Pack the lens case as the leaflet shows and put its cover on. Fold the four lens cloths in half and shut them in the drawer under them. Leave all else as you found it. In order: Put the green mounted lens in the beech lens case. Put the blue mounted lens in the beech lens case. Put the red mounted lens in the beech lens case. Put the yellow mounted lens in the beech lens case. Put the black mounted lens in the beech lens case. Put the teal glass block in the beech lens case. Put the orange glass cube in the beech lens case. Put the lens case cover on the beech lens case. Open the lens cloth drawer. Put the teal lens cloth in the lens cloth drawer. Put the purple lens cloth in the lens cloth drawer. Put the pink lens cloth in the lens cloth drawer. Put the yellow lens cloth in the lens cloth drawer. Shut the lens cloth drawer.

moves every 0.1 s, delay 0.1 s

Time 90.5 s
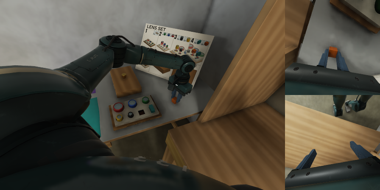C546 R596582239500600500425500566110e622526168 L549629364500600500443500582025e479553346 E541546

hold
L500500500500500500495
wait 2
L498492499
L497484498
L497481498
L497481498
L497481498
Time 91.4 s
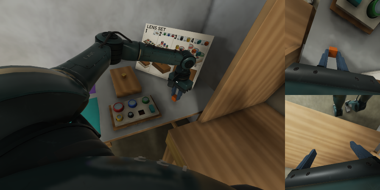C546 R596582239500600500425500566110e622526168 L547623363500600500443500582025e476550347 E541546

L494482496
L481489491500503501500
L468496485500506501500e469492503
L463499482500506500500
L462499481500506500500
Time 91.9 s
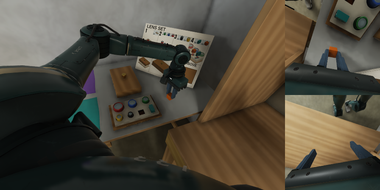C546 R596581239500600500425500566110e622526168 L537616358500600500448500586025e467545348 E541546

L462499481500507500500
L462499481499507500500
L463499481499506500500
L463499481500506501500
L463499481500507501500
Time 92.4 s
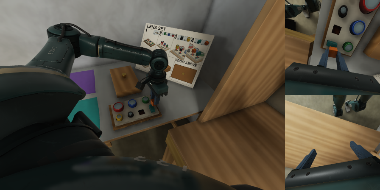C546 R596581239500600500425500566110e622526168 L516615347501600501459500591025e445544345 E541546

L465500482499507500500e466497487
L477504489e479497491
L491507497
L497510499500500501500
L498510499
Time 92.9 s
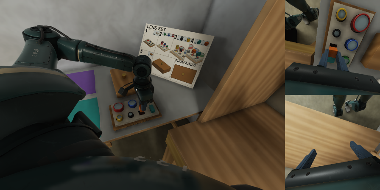C546 R596582239500600500425500566110e622526168 L504618341500600500466500594025e431544340 E541546

L497509499
L497508500
L499505500
L500502500
hold
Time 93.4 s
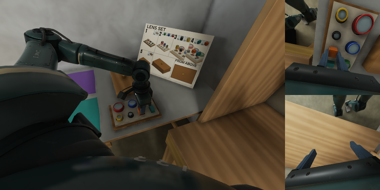C546 R596582239500600500425500566110e622526168 L503622340500600500466500594025e431546340 E541546

hold
L501500501
L502501501
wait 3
L500501500
L500503500
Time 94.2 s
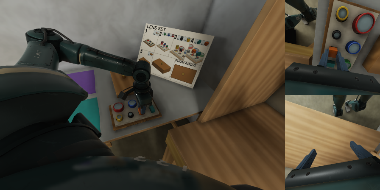C546 R596582239500600500425500566110e622526168 L503623341500600500466500594025e431546340 E541546

L500504500
L500504500
L500504500
L500503500
L500503500
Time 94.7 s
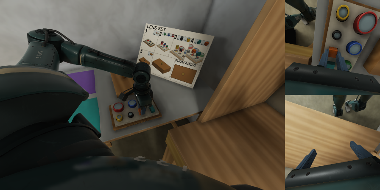C546 R596582239500600500425500566110e622526168 L503625341500600500466500594025e432547340 E541546

L500504500
L500504500
L500503500
hold
hold
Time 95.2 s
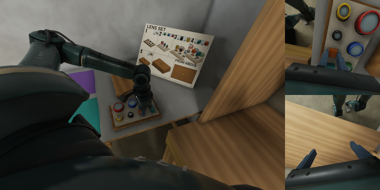C546 R596582239500600500425500566110e622526168 L503626341500600500466500594025e432547341 E541546

L500501500499500500511
hold
hold
hold
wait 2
L500491501
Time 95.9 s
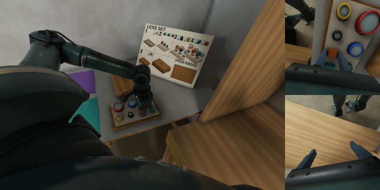C546 R596582239500600500425500566110e622526168 L503627341500600500466500594036e432547341 E541546

L500483501
L500480501
L499481504500500500503
L494486515
L488492527
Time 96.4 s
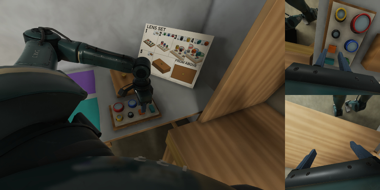C546 R596582239500600500425500566110e622526168 L503619342500600500466500594039e430545340 E541546

L485494533
L485494534500500500505
L486493534
L485493534501500500503
L485494534
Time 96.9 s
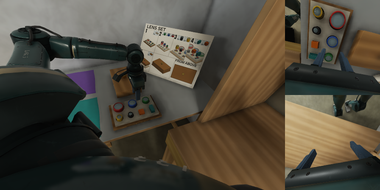C546 R596582239500600500425500566110e622526168 L495614359500600499466501594044e425544337 E541546

L486494534
L486493534e502496502
L485494534e504496503
L484497535e505499503
L484500535500499500503e507501504
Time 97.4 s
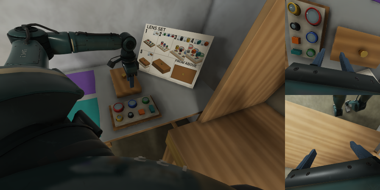C546 R596582239500600500425500566110e622526168 L487611378500600500466500594047e425543337 E541546

L484500535e508499506
L483500535
L483500536
L484500533
L491500520
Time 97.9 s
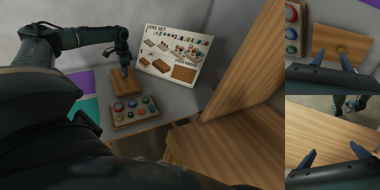C546 R596582239500600500425500566110e622526168 L477610397501600500465501594050e431543340 E541546

hold
hold
L500500500
L500501501
L500506501
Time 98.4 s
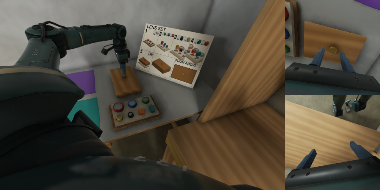C546 R596582239500600500425500566110e622526168 L475610403500600500465500594050e433543341 E541546

L500511502500501500500
L500513503
L500513502
L500512501
L500512500
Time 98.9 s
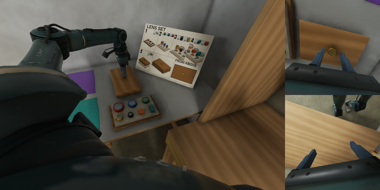C546 R596582239500600500425500566110e622526168 L475616404500600500466500594050e435545342 E541546

L500512500
L500511500
L500507500
hold
hold
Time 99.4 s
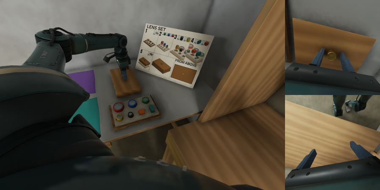C546 R596582239500600500425500566110e622526168 L475622404500600500466500594050e436547342 E541546

L500500500500500501460
L500500500500500501460
L500500500500500500460
L500500500500500500460
hold
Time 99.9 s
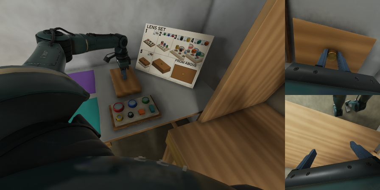C546 R596582239500600500425500566110e622526168 L475622404500600500466500594028e436547342 E541546

hold
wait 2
L500495500
L500490499
L501487499
L501486499
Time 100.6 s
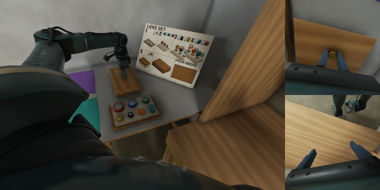C546 R596582238500600500425500566110e622526168 L475619403499600500466500594027e436547342 E541546

L501486499
L501486499
L501485498500498500500
L501483496500496500500
L501482496500495500500e495492499
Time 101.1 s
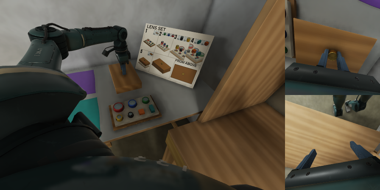C546 R596582239500600500425500566110e622526168 L475612402499600500464500593027e434545341 E541546

L501483495500494500500e495493498
L503490491500492500500e493496497
L504496486500489500500e493499496
L505498484500488500500e491499495
L505499484500488500500e492499496
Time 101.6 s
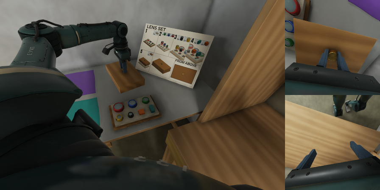C546 R596582238500600500425500566110e622526168 L477607397499600500449500586027e430542340 E541546

L505499484500487500500e492500496
L506499484500487500500e494500496
L505499484500488500500e493499496
L505499484500488500500
L505499484500487500500
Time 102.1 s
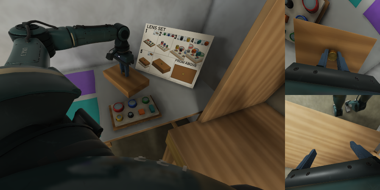C546 R596582239500600500425500566110e622526168 L480607388499600500430500571027e426542338 E541546

L505499484500487500500
L505499484500488500500
L505499484500488500500
L505499484500488500500
L505498484500488500500
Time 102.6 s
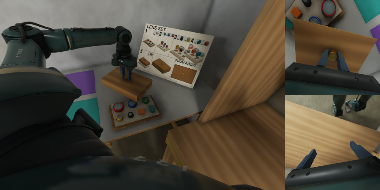C546 R596582239500600500425500566110e622526168 L483607380499600500414499552027e423542336 E541546

L505498484500487500500
L505499484500487500500
L505499484500488500500
L505499484500488500500
L505499484500487500500
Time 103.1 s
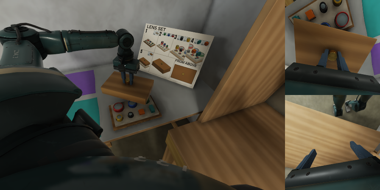C546 R596582239500600500425500566110e622526168 L486607371499600500404499529027e421542334 E541546

L505499483500487500500
L505499483500488500500
L505499484500488500500
L505499484500487500500
L505499484500487500500
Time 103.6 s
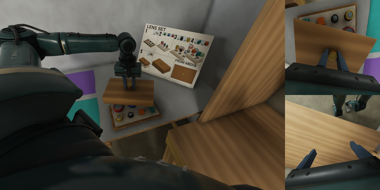C546 R596582239500600500425500566110e622526168 L489607362499600500400499504027e420543334 E541546

L505499484500488500500
L505498484500488500500
L505498484500488500500
L505499484500488500500
L505499484500487500500
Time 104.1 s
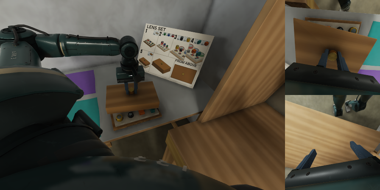C546 R596582239500600500425500566110e622526168 L491607353499600500402499480027e420543333 E541546

L505500485500488500500
L504506489500493500500
L502511493
L501508497
hold
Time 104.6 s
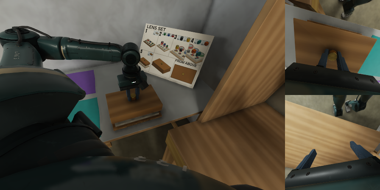C546 R596582239500600500425500566110e622526168 L493610347499600500406499466027e420544334 E541546

hold
hold
L501501499500500499500e499497501
L502504498e501498501
L501506498e501500501
L500507499
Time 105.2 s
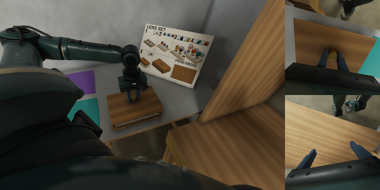C546 R596582239500600500425500566110e622526168 L494612346500600500406500466027e421543334 E541546

L500506500
L500506500
hold
L500500500
hold
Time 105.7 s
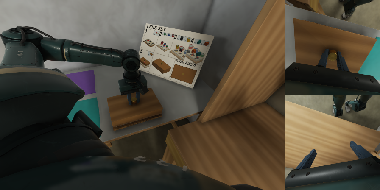C546 R596582239500600500425500566110e622526168 L494615346500600500406500467027e421544335 E541546

hold
L501500500499500500500
L501501500
L500502500
L500502500
L500502500
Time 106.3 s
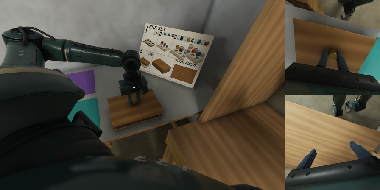C546 R596582239500600500425500566110e622526168 L494616346500600499406500467027e422544335 E541546

L500503500
L500503500
L500502500
L500502500
L500503499
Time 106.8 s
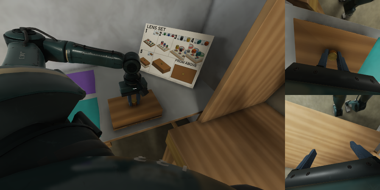C546 R596582239500600500425500566110e622526168 L494618346500600499406500467027e422544335 E541546

L500503499
L500502500
L500502500
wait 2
L500503500
L500504500
L500505500
L500507500
L500508500
L500509500
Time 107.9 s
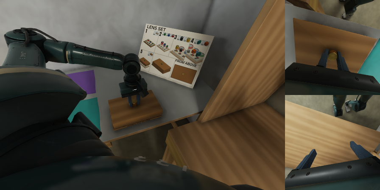C546 R596582239500600500425500566110e622526168 L494619347501600500406501466027e422545336 E541546

L500511500
L500512500
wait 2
L500505500
L500500500
L499499499
hold
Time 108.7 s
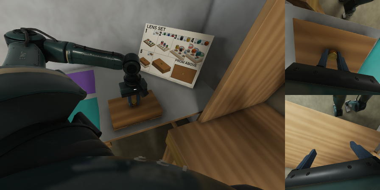C546 R596582238500600500425500566110e622526168 L494619346500600499406500467027e422545335 E541546

L499499498
hold
hold
L500499500
L500500500500500500519
hold
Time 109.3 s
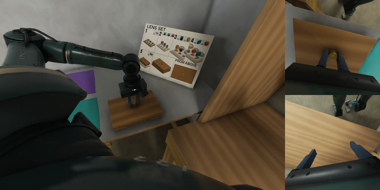C546 R596582239500600500425500566110e622526168 L494619346500600499406500467027e422545335 E541546

hold
hold
hold
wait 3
L500490500
L500481500
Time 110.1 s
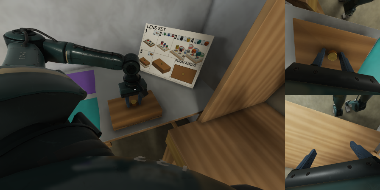C546 R596582239500600500425500566110e622526168 L494619346500600499406500467046e422545335 E541546

L500477500
L501479500500501500500
L507486500500506500500
L513493499500512500500
L516495499500514500500
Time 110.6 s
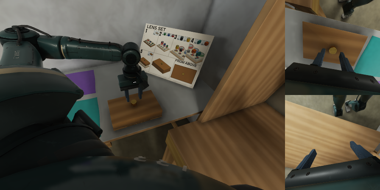C546 R596582239500600500425500566110e622526168 L495609346501600499405500470046e421543335 E541546

L516495499500515500500e515496510
L516496498500515500500e516496509
Re500501500 L516497498500515500500e515496508
L516496498500514500500
L516495499500514500500
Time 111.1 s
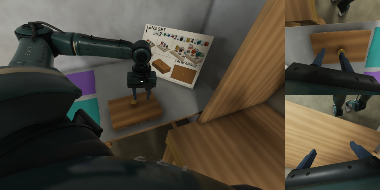C546 R596582239500600500425500566110e622526168 L504607345500600499400500498046e430542340 E541546

L516496499500515500500
L514496498500514500500
L509498499500508500500
hold
L500500500
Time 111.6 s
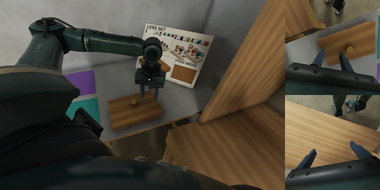C546 R596582239500600500425500566110e622526168 L512604344500600499403500522046e437541343 E541546

hold
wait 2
B499500502
B495502509
B489504517
B484506526
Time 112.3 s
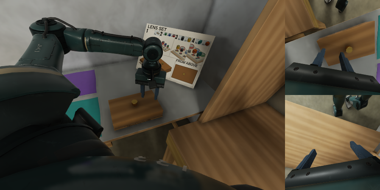C546 R596582239500600500425500566110e621526168 L511604344500600499402500522046e437541343 E541546

B478508535
B473510544
B469511551
B465512557
B461513563
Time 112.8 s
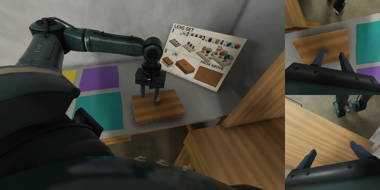C546 R596582239500600500425500566110e622526168 L512604344500600499402500522046e437541343 E541546

B457514568
B455515572
B452515576
B451515579
B451515579
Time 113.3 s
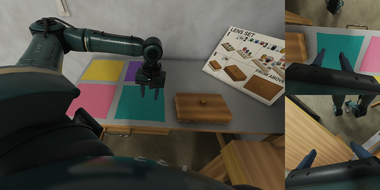C546 R596582238500600500425500566110e622526168 L512604344500600499402500522046e437541342 E541546

B451516579
B451516579
B452515577
B454514573
B457514569
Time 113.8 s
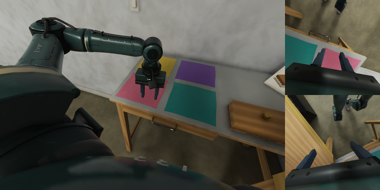C546 R596582238500600500425500566110e622526168 L512604344500600499402500522046e437541343 E541546

B461513564
B464512559
B467511553
B472510546
B477508538
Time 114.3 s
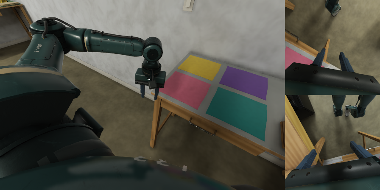C546 R596582239500600500425500566110e622526168 L512604344500600499402500522046e437541343 E541546

B482506529
B488505520
B493503511
hold
hold
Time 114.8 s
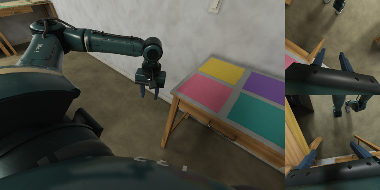C546 R596582239500600500425500566110e622526168 L512604344500600500402500522046e437541343 E541546

hold
hold
hold
E494499
E474495
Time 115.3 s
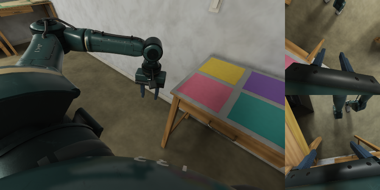C546 R596582239500600500425500566110e622526168 L512604344500600499402500522046e437541343 E541546

E442489
E410483
E388479
E383478
E397480
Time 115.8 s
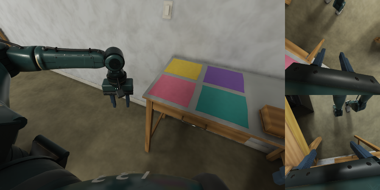C543 R588583268500600500407500538110e635527209 L473605340500600499401500489046e403542314 E522542

E427486
hold
hold
hold
hold
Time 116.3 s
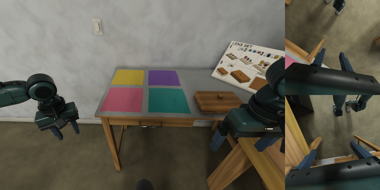C538 R567585295500600500400500500110e633529259 L434607320500600499412500453046e379544270 E500538

hold
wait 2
L508504502502507501500
L516508505503514502500
L520509506504516502500
L520508506504516502497
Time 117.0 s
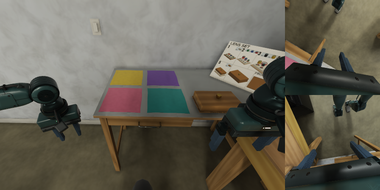C538 R566585296500600500400500500110e633529260 L437609320499600502408499462046e380544272 E500538

L519508505504516502497
L519509506504516502500
L519509506504515502500
L519508506504515502500
L519508506504516502500
